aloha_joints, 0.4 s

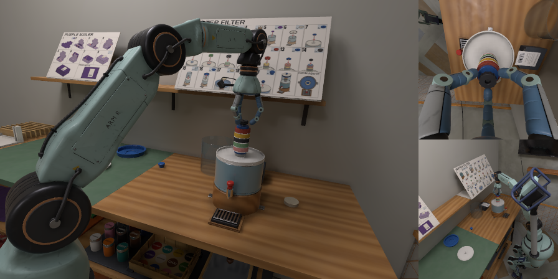R joints 28 24 52 6 95 -3, 490 -243 329, -1 1 -100, 91 -42 -1, 43, tips 0 -29 146, 26 14 147, -26 14 147. Torso joints 165. Base. Camera -274 -387 484, 90 32 -29, 34 -94 5
[0.496, 0.422, 0.909, 0.096, 1.650, -0.051, 0.30, 0.000, -0.029, 0.146, 0.026, 0.014, 0.147, -0.026, 0.014, 0.147, 0.165, 0.000, 0.000, 0.000]

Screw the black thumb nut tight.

[0.493, 0.425, 0.903, 0.092, 1.657, -0.979, 0.30, 0.000, -0.029, 0.146, 0.026, 0.014, 0.147, -0.026, 0.014, 0.147, 0.165, 0.000, 0.000, 0.000]
